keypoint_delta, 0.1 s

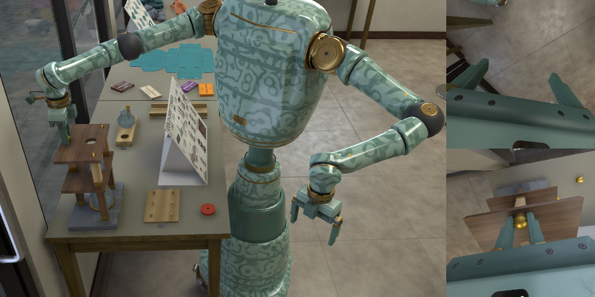R -478 745 1092, -1 100 -1, -12 1 99, 24. L 267 826 795, 0 100 0, 74 0 -67, 110. Base. Camera 1051, 2 58 82, 100 -3 0

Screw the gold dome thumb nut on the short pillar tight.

R499504500490501524515501474 L499500499
